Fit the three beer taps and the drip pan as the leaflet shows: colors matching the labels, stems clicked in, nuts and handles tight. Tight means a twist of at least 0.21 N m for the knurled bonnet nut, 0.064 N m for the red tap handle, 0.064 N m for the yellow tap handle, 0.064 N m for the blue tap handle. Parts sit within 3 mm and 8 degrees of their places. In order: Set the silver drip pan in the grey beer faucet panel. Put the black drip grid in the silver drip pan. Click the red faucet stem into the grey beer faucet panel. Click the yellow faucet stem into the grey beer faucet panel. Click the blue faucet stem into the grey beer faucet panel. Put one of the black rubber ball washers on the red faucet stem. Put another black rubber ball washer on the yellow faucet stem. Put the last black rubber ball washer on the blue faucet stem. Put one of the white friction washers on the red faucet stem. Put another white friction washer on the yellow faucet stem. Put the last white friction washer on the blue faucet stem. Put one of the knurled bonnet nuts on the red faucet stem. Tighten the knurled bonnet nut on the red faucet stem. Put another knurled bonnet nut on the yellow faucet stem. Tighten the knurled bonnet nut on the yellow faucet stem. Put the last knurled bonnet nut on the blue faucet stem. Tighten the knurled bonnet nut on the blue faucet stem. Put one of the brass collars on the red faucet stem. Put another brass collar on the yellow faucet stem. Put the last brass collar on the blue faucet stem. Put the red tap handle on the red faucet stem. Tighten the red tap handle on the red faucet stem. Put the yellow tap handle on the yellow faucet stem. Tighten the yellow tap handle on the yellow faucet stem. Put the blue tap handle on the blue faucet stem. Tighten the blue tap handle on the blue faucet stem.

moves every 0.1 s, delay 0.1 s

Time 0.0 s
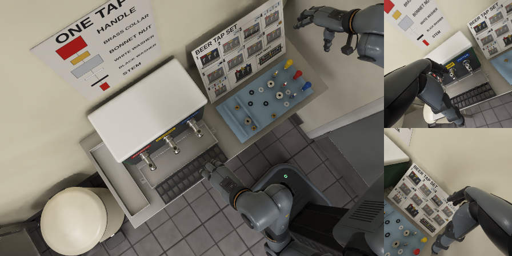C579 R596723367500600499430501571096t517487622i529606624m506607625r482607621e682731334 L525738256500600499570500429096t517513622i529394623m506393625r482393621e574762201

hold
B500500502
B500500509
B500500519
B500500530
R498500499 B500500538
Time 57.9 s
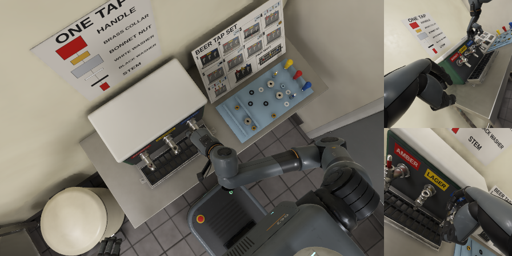C579 R509780290498600502442497581012t517526607i526566609m506544575r487540567e612744277 L436783198505585553494553416022t517473623i525434624m506434625r486434621e498724114

R545507530500500499500e547472503
R543508532e543469503
R542508533e539466503
R541508534
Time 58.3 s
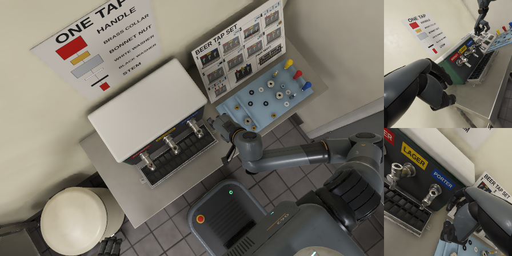C579 R529783303498600502442497581012t517526607i526566609m506544575r487540567e633732278 L436783198505585553494553416022t517473623i525434624m506434625r486434621e498724114

R540508536499500499500
R539509537
R538509538
R537509539e514470504
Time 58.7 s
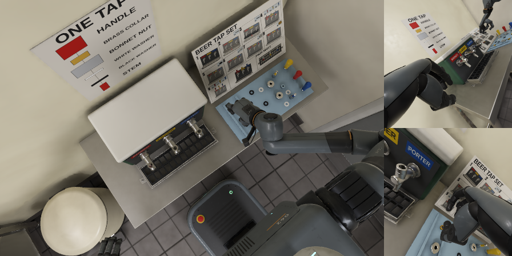C579 R547787318499600501442499581012t517526607i526566609m506544575r487540567e646717279 L436783198505585553494553416022t517473623i525434624m506434625r486434621e498724114

R536509540e510473506
R534509541e506478506
R534509541e503481507
R534509542
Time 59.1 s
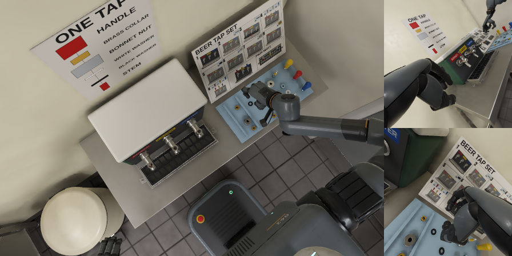C579 R562791336499600501442499581012t517526607i526566609m506544575r487540567e651705281 L436783198505585553494553415022t517473623i525434624m506434625r486434621e498724114

R534510541
R533509541500500499500
R533509541
R533510542
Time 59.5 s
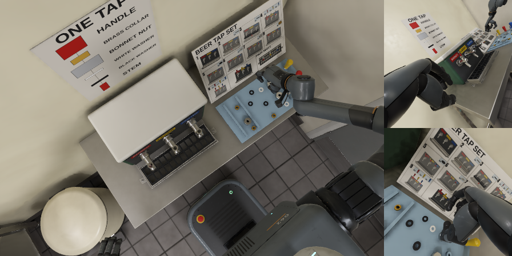C579 R577795354500600501442499581012t517526607i526566609m506544575r487540567e650699285 L436783198504585553494553415022t517473623i525434624m506434625r486434621e498724114

R532511541499501500500
R529516536
R524522529
R513523516
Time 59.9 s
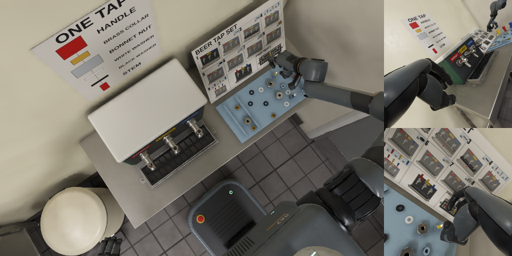C579 R591801370499600499442500582012t517526607i526566609m506544575r487540567e645696293 L436783198504585553494553415022t517473623i525434624m506434625r486434621e498724114

R504519506
R501512500
hold
hold
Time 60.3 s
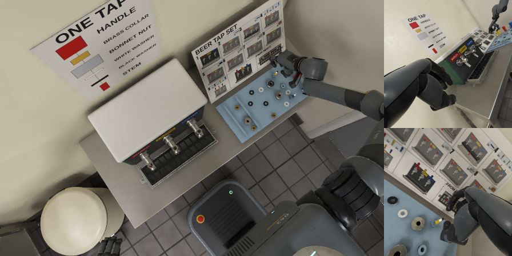C579 R593808373500600500442500582012t517526607i526566609m506544575r487540567e641702296 L436783198505585553494553415022t517473623i525434624m506434625r486434621e498724114

hold
R499506501
R498512501
R498513501
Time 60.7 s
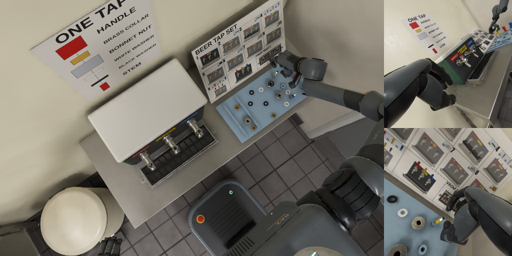C579 R593810373500600500442500582012t517526607i526566609m506544575r487540567e640703295 L436783198504585553494553415022t517473623i525434624m506434625r486434621e498724114

R500512500
R500511500
R500510500
R500510500
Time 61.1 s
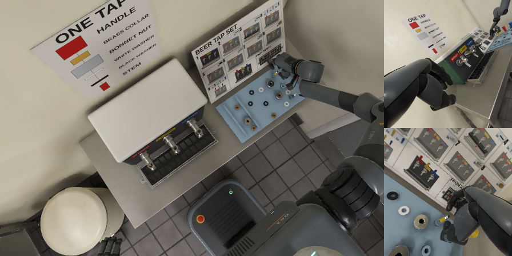C579 R593815373500600500442500582012t517526607i526566609m506544575r487540567e638707296 L436783198504585553494553415022t517473623i525434624m506434625r486434621e498724114

R500509500
R500505500
hold
hold
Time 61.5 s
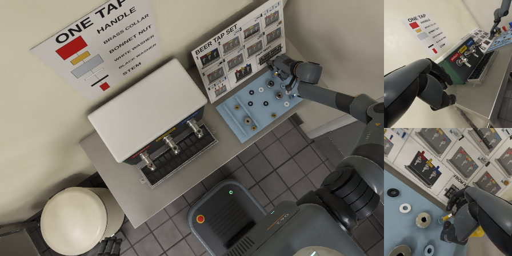C579 R593818373500600500442500582012t517526607i526566609m506544575r487540567e636710296 L436783198505585553494553415022t517473623i525434624m506434625r486434621e498724114

R500500500t500502500i499497499
Rt500505500i499495499
Ri499495500
Ri499495500
Ri499495500
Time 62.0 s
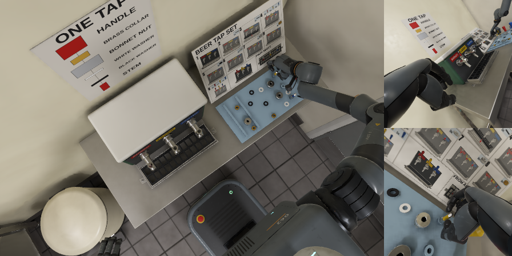C579 R593818373500600500442500582006t517530607i525562609m506544575r487540567e636710295 L436783198505585553494553415022t517473623i525434624m506434625r486434621e498724114

Rt500501500i499495500
Rt500502500i499495500
Rt500503500i499495500
Rt500504500i499495500
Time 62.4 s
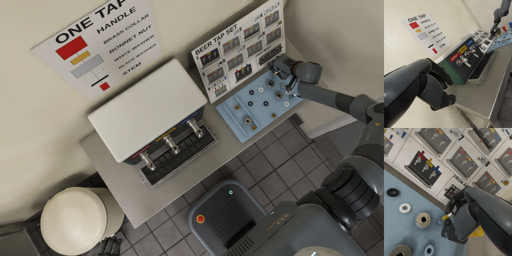C579 R593818373500600500442500582001t517532607i525556609m506544575r487540567e636710295 L436783198505585553494553415022t517473623i525434624m506434625r486434621e498724114

Rt501500500i500499500
Rt501502499i500498498m500500499r500500499
Rt501504498i500497497m500500497r500500497
hold
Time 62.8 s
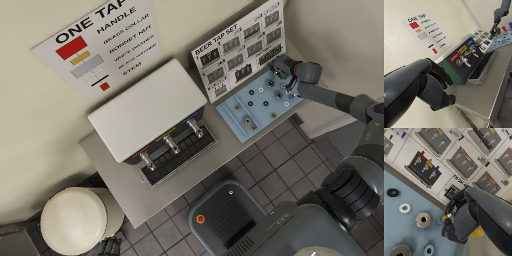C579 R593818373500600500442500582000t517533608i525554609m506544574r487540567e636710295 L436783198505585553494553415022t517473623i525434624m506434625r486434621e498724114

Rt501505498i500495498m500500497r500500497
Rm500500497r500500497
Rm500500497r500500497
Rm500500497r500500497
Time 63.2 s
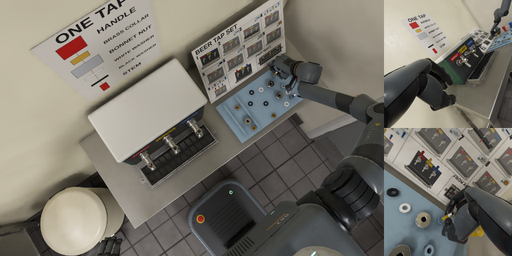C579 R593818373500600500442500582000t517534607i524553609m506544570r487540563e636710295 L436783198505585553494553415022t517473623i525434624m506434625r486434621e498724114

R500499500
R500495500t501505498m500500497r500501497
R500491500
R500489500m500500497r500501498
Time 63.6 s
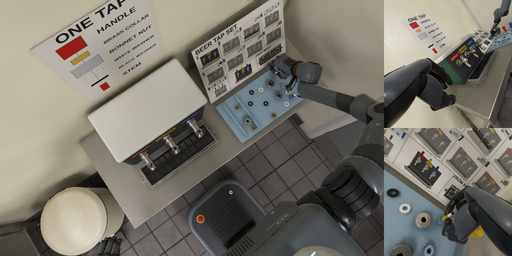C579 R593817373500600500442500582000t517534607i524553609m506544567r487541559e637709295 L436783198505585553494553415022t517473623i525434624m506434625r486434621e498724114

R500489499500499500500
R501484500m500501498r500501499
R498480498500500500500
R490474491
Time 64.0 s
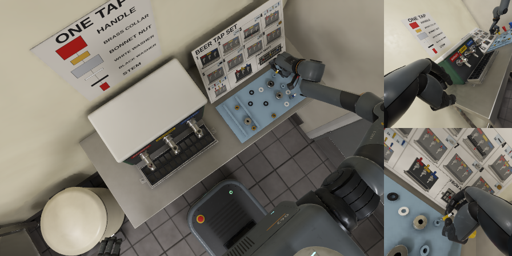C579 R593812373500600500442500581000t517534607i524553609m506544564r487542557e639705296 L436783198505585553494553415022t517473623i525434624m506434625r486434621e498724114

R480471481
R470474473
R464479468501500501500
R462482467e508503489
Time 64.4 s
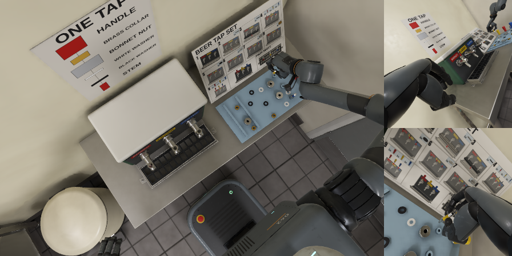C579 R585801366500600500442500581000t517534607i524553609m506545564r486542557e645700291 L436783198505585553494553415022t517473623i525434624m506434625r486434621e498724114

R463483467
R463483467
R462483467
R462482467501500501500
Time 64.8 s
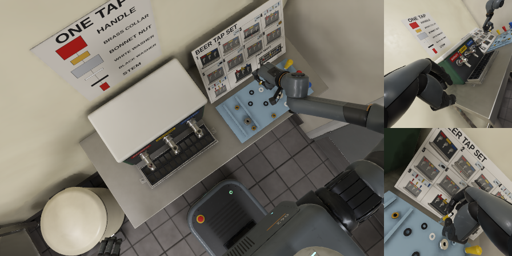C579 R568793352499600501442498582000t517534607i524553609m506545564r486542557e648701287 L436783198505585553494553415022t517473623i525434624m506434625r486434621e498724114

R462483466
R462485466e492515502
R462485466e488517504
R462486467e486521503
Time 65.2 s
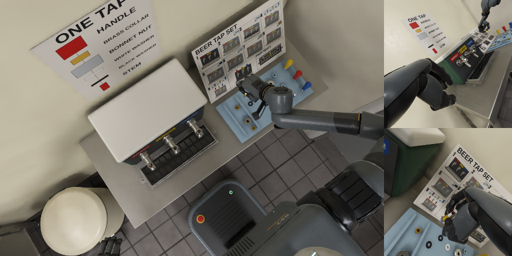C579 R551785338498600502442497582000t517534607i524553609m506545564r486542557e646707286 L436783198505585553494553415022t517473623i525434624m506434625r486434621e498724114

R461486466500500501500e482525502
R461487466e478527503
R461487465
R461488465501499500500
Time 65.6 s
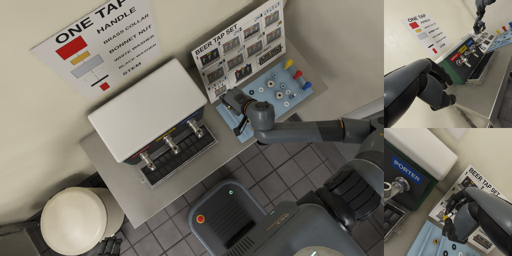C579 R534779323498600503443496582000t517534607i524553609m506545564r486542557e638718288 L436783198504585553494553415022t517473623i525434624m506434625r486434621e498724114

R460489466
R460490466
R461490465500500501500e459525501
R461490465e457522500
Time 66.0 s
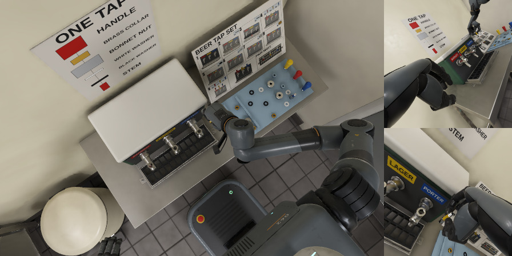C579 R517774308498600504442496581000t517534607i524553609m506545564r486542557e623731288 L436783198504585553494553415022t517473623i525434624m506434625r486434621e498724114

R461490466e454520497
R462490467e453517495
R464493469501500501500e456513494
R469499477
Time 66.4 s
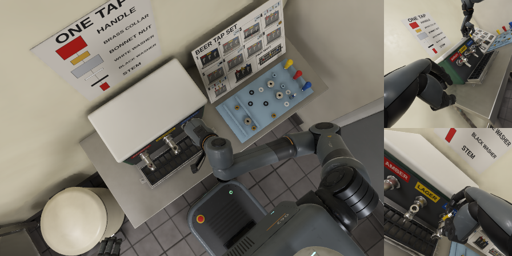C579 R500770294497600504442495581000t517534607i524553609m506545564r486542557e603740287 L436783198504585553494553415022t517473623i525434624m506434625r486434621e498724114

R475506486
R481510494
R487511498
R493507499
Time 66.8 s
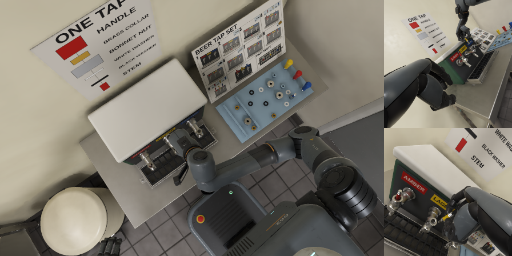C579 R488772287497600505442494581000t517534607i524553609m506545564r486542557e591743285 L435783198504585553494553415022t517473623i525434624m506434625r486434621e498724114

hold
hold
hold
hold
hold
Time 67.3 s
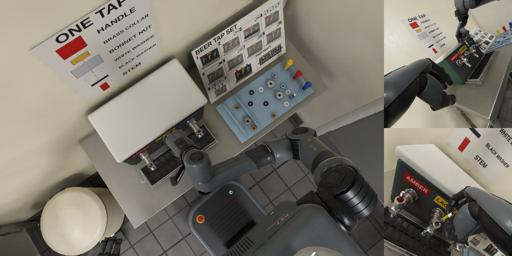C579 R486774287496600505442494581000t517534607i524553609m506545564r486542557e589743285 L436783198505585553494553415022t517473623i525434624m506434625r486434621e498724114

R501500501
hold
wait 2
R500502501499500499500
R499505501498500499500
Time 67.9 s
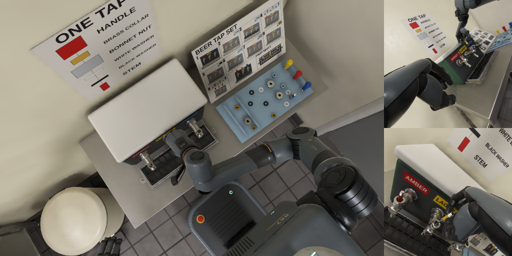C579 R486774287496600505442494581000t517534607i524553609m506545564r486542557e590743285 L436783198505585553494553415022t517473623i525434624m506434625r486434621e498724114

R499506501498500500500
R500507500
R501507500499500500500
R501508500
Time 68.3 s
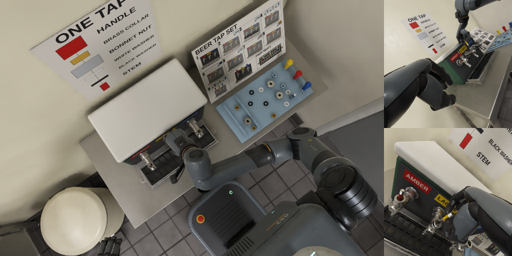C579 R486776287497600503442496581000t517534607i524553609m506545564r486542557e590744284 L435783198505585553494553415022t517473623i525434624m506434625r486434621e498724114

R500509500
R500510500
R500510500
R500509500
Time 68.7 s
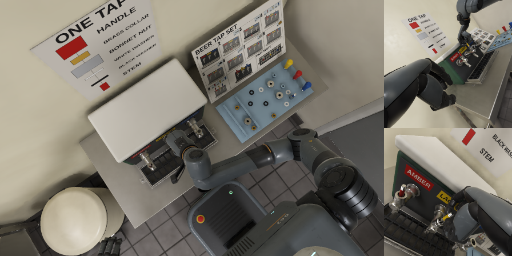C579 R486780287497600502442497581000t517534607i524553609m506545564r486542557e590744283 L436783198505585553494553415022t517473623i525434624m506434625r486434621e498724114

R500506500
hold
hold
R500502500t501506498i499494496
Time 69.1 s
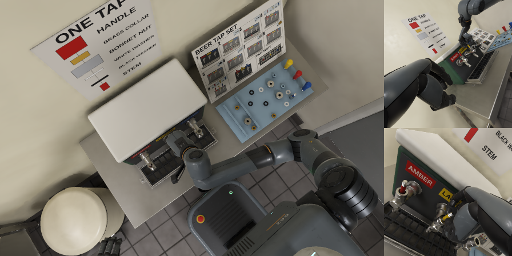C579 R486783287497600502442496581000t517534607i524553609m506545564r486542557e591744283 L436783198505585553494553415022t517473623i525434624m506434625r486434621e498724114

R500504500t502512495i499489493m500500502r500500501
R500506500t504518491i499484488m500500501e500498502
R500507500t504518491
R501509501m500500499r500500499
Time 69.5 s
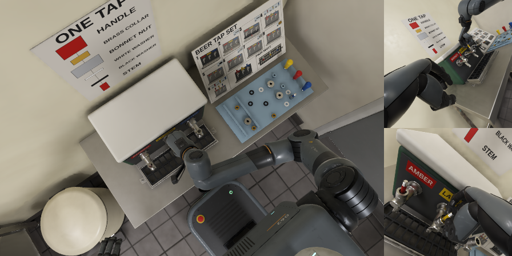C579 R486783287496600502442496581000t516534607i524553609m506545565r487542558e591744283 L436783198504585553494553416022t517473623i525434624m506434625r486434621e498724114

R501511501
hold
hold
R500506501
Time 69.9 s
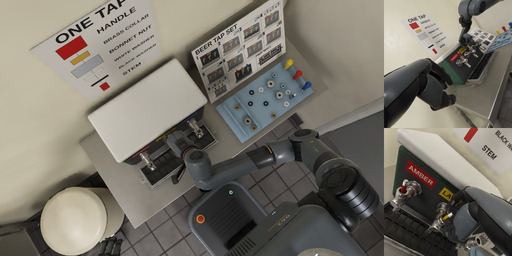C579 R486783287496600502442496581000t516534607i524553608m506545564r486542557e591744283 L436783198504585553494553416022t517473623i525434624m506434625r486434621e498724114

R500503501
R500499501
R500496501
R500496501
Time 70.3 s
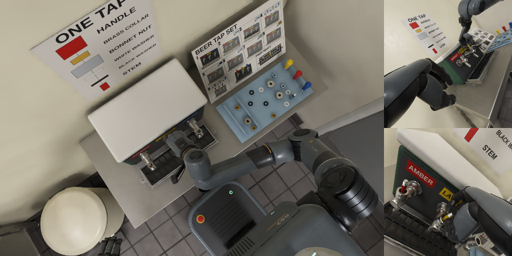C579 R486783287497600502442497581000t516534607i524553609m506545564r486542557e591744283 L436783198505585553494553415022t517473623i525434624m506434625r486434621e498724114

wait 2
R500497501t502510495i499491494
R500498501t500499500i500499500
Ri500501500
R501497501t500498500i500502500
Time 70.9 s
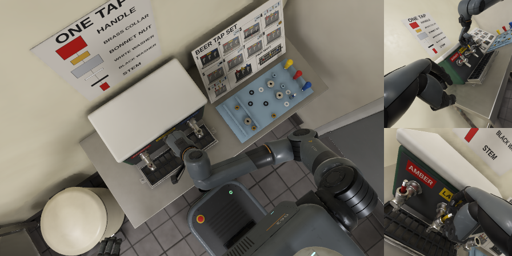C579 R486783287497600502442497581000t516534608i524552609m506545564r486542557e591744283 L435783198505585553494553415022t517473623i525434624m506434625r486434621e498724114

R501491500t500498499i500503499 L500500501
R502485501t500501500i500500499
R511486505t501496500i501506500m500500501r500500501 L500500499
R524491510t501492500i501511500m500499505r500499505
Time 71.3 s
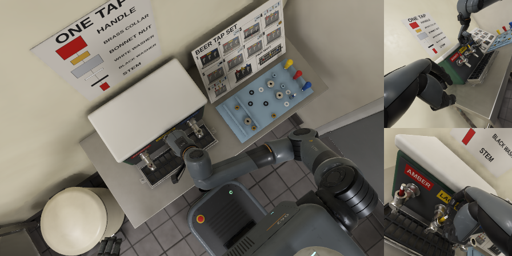C579 R487779287497600502442496581002t516532608i525555609m506545564r486542557e591743284 L435783199505585553494553415022t517473623i525434624m506434625r486434621e498724114

R537500515t501494500m500500506e538492507 L501500500
R545506518t501498500m500500506r500499505e547488507
R548509520500500499500t500501500m500500506r500499505e551484504
R548510520r500499505e551480501
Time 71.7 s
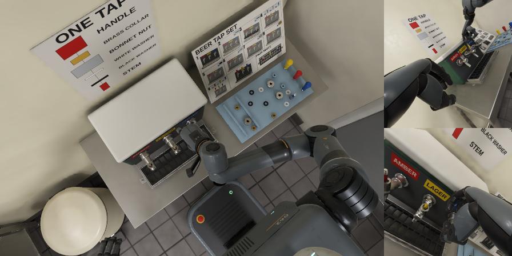C579 R501778293497600502442496581013t517526608i526565609m506544570r487541562e606740286 L436783198505585553494553416022t517473623i525434624m506434625r486434621e498724114

R548510520m500500503e550476499
R547510520e548472498
R547510521m500500501
R547510522499500499500
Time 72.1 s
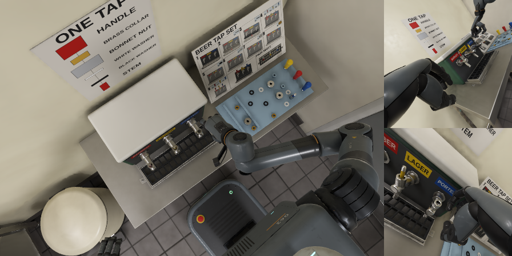C579 R522782301497600502442497581012t517527608i526566609m506544574r487540566e628730286 L436783198505585553494553416022t517473623i525434624m506434625r486434621e498724114

R547510522
R547509522e532459497
R546509523e527457498
R546509524
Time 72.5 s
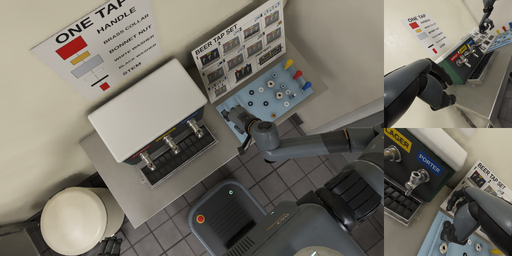C579 R543786311498600501442498581012t517527608i526566609m506544575r487540567e645713284 L436783198505585553494553416022t517473623i525434624m506434625r486434621e498724114

R546509524500500499500
R546509524
R546509525
R545509526
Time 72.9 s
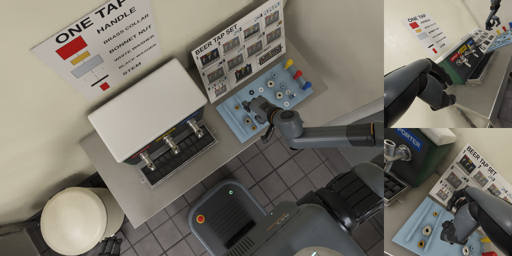C579 R563790321499600501442499581012t517527608i526566609m506544575r487540567e653697282 L436783198505585553494553416022t517473623i525434624m506434625r486434621e498724114

R545509526e507483493
R545509526500500499500e506487493
R545509526
R545509527
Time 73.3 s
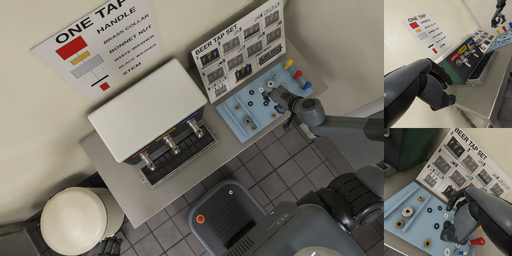C579 R583794332499600501442499581012t517527608i526566609m506544575r487540567e657688278 L436783198505585553494553416022t517473623i525434624m506434625r486434621e498724114

R545509527
R543509526500500499500
R538516522
R529523518
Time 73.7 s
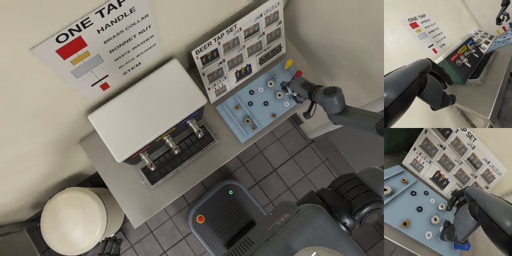C579 R603798343500600500442500581012t517527608i526566609m506544575r487540567e659690274 L436783198505585553494553415022t517473623i525434624m506434625r486434621e498724114

R517524510
R506519504
R501510501
hold
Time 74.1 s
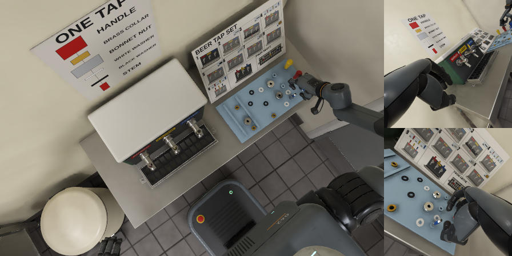C579 R611807348500600500442500581012t517527608i526566609m506544575r487540567e657699273 L436783199504585553494553415022t517473623i525434624m506434625r486434621e498724114

hold
hold
R500506500
R500512501
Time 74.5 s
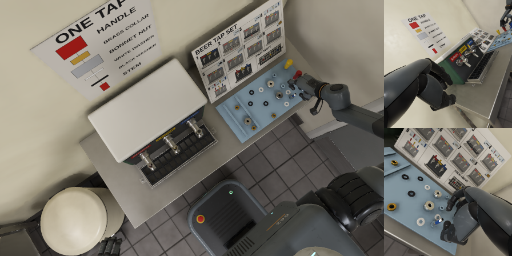C579 R611808348500600500442500581012t517527608i526566609m506544575r487540567e657700273 L436783198505585553494553415022t517473623i525434624m506434625r486434621e498724114

R500513501
R500512500
R500511500
R500511499
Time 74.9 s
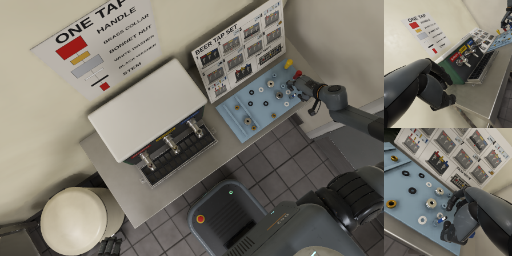C579 R611813348500600500442500581012t517527608i526566609m506544575r487540567e655705273 L436783198504585553494553415022t517473623i525434624m506434625r486434621e498724114

R500510500500501500500
R500509500
R500505500
hold
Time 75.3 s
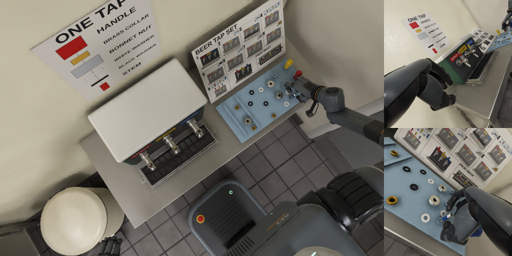C579 R611818348500600500442500582012t517527608i526566609m506544575r487540567e654709272 L436783198504585553494553415022t517473623i525434624m506434625r486434621e498724114

hold
Rt500503500i500497500
Rt500505500i499495500
hold
Ri499495500
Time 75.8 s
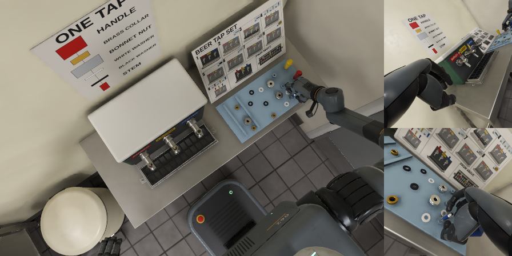C579 R611818348500600500442500582008t517529608i525563609m506544575r487540567e654709272 L436783198505585553494553415022t517473623i525434624m506434625r486434621e498724114

Ri499495500
Rt500501500i499495500
Rt500502500i499495500
Rt500503500i499495500
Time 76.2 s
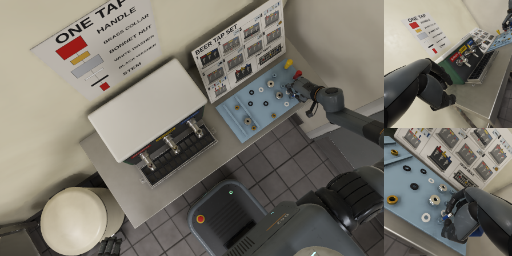C579 R611818348500600500442500582002t517532608i525557609m506544575r487540567e654709272 L436783198505585553494553415022t517473623i525434624m506434625r486434621e498724114

Rt500504500i499495500
Rt500501499i500499499
Rt501503498i500498498m500500498r500500499
Rt501504497i500497497m500500497r500500497
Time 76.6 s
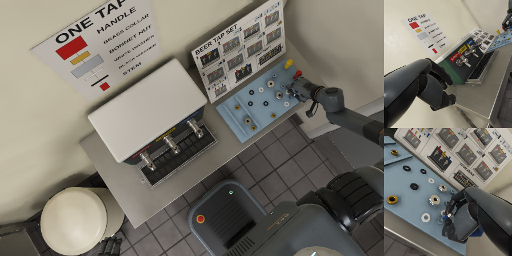C579 R611818348500600500442500582000t517533608i524554610m506544575r487540567e654709272 L436783198505585553494553415022t517473623i525434624m506434625r486434621e498724114

Rt501504498m500500497
Rt501505499i500495498m500500497r500500497
Rm500500497r500500497
Rm500500497r500500497
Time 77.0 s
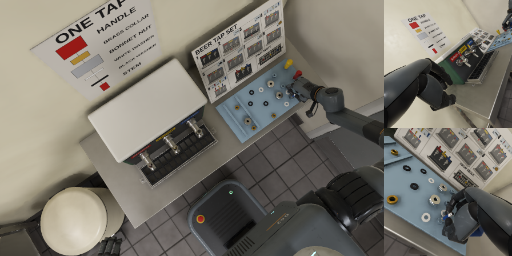C579 R611818348500600500442500582000t517534607i525554608m506544571r487540563e654709272 L436783198504585553494553415022t517473623i525434624m506434625r486434621e498724114

Rt501504498m500500497r500500497
hold
Rm500500497r500501497
hold
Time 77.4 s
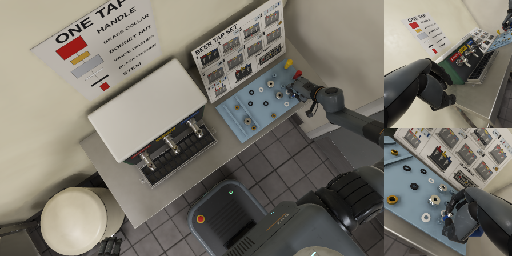C579 R611818348500600500442500582000t517534607i524553609m506544567r487540560e654709272 L436783198505585553494553415022t517473623i525434624m506434625r486434621e498724114

Rm500500497r500501498
hold
Rm500501498r500501499
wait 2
R500496499
